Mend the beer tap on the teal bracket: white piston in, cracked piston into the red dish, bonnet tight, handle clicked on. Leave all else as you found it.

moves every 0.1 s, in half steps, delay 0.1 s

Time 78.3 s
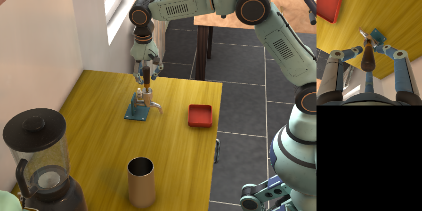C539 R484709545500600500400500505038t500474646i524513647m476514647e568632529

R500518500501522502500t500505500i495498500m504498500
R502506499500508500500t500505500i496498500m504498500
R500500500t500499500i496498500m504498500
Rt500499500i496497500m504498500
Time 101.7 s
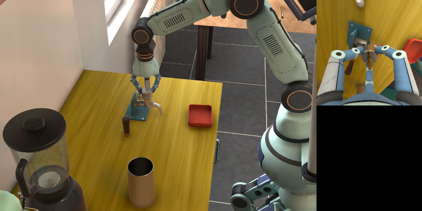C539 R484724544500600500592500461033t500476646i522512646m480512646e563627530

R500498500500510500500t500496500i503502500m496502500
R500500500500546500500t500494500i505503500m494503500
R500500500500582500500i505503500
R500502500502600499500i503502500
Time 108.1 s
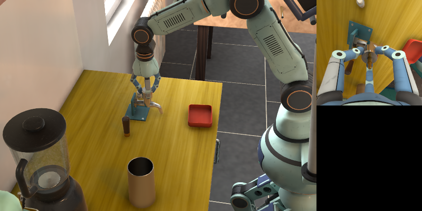C539 R484724544500600500593500463031t500477646i521512646m480512646e563627530

R502500499500500500500
hold
hold
hold
R500500500500500500500t501534479i461479469m538476469
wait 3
Rt501532481i462479471m537476471
R502496499t500516493i479489490m520487490
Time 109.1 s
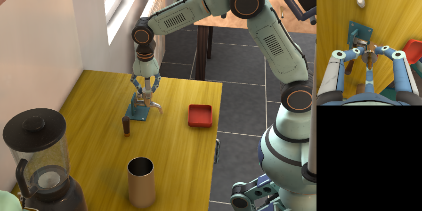C539 R484724544499600500593501463031t500477646i521513646m480513646e563627530

R502492499501502497500t500499500i500500501m500500501
R502492499501504497500t500498500i502501500m498501500
R500494500500512500500t500497499i503502499m497502499
R500498500501546502500t500494500i505503499m494503499
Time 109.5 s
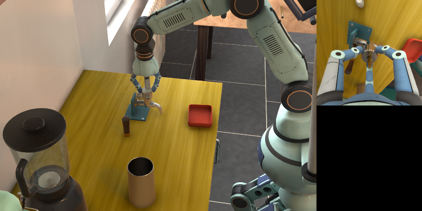C539 R484723544500600500592500461037t500474647i523514647m478514647e563627530

R500500500500582500500t500493500i505503500m494503500
R500500500500600500500t500496500i504502500
R500502500502604499500
R500502500502602499500m499500500
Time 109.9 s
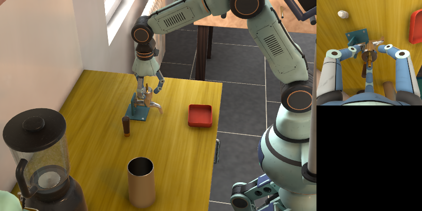C539 R484723544500600500545500411049t500468646i528517646m472517646e563627530

R500500500500604500500
R500500500501604502500i500499500
R500500500503604501500
R500500500502604499500
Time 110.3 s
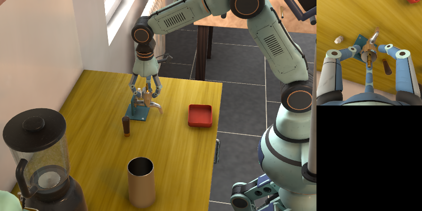C539 R484723544500600500479500402049t500468646i528516646m472516646e563627530

R500500500500606500500
R500502500500606500500
R500500500500606500500
R500500500500604500500
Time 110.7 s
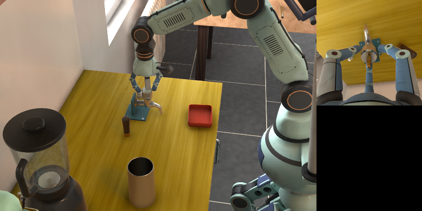C539 R484724544500600500416500445049t500468646i528516646m472516646e563627530

R500500500502606499500
R500500500502606499500
R500500500501602502500
R500500500501606502500
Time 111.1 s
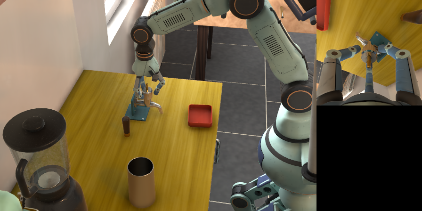C539 R484724544500600500405500530049t500468646i528516646m472516646e563627530

R500502500500604500500
R500502500502604499500
R500500500502604499500
R500500500501606502500
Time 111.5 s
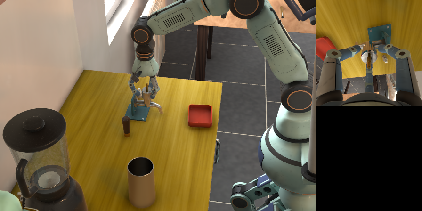C539 R484724544501600500453500589049t500468646i528516646m472516646e563627530

R501500502501604502500
R500500500500604500500
R500500500502598499500
R500500500502562499500
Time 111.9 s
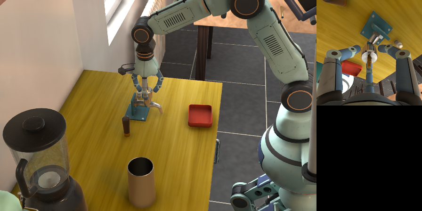C539 R484724544500600500527500596049t500468646i528516646m472516646e563627530

R500500500500522500500
hold
hold
Rt500503500i496498500m504498500
R500500500500498500500
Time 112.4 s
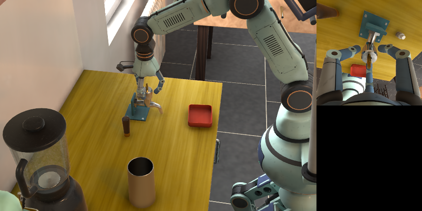C539 R484724544500600500537500593049t500468646i528516646m472516646e563627530

R500500500500496500500t500503500i496498500m504498500
R500500500500496500500t500503501i496498500m504497500
Rt500503501i496498500m504497500
R500500500500490500500t500504500i496498500m504498500
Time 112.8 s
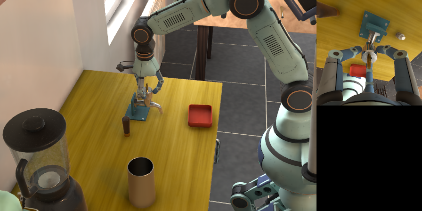C539 R484724544500600500535500594038t500472647i523513646m477513647e563627530

R500500500500454500500t500505500i500501500m499500500
R499500498500418500500t500506498i493496497m508496497
R500500500498400501500t500519492i477486487m525487487
R500500500498396501500t500529483i464478474m538479473
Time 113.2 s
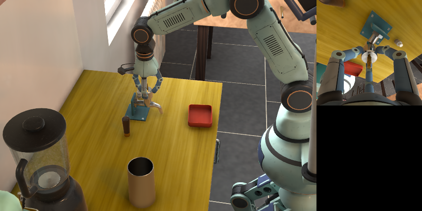C539 R484724544500600500503500600036t500475647i522514647m477513647e563627530

R500498500500396500500t500532480i461476469m540478468
R500498500500394500500
R500498500499394498500t500531481
R500496500499396498500
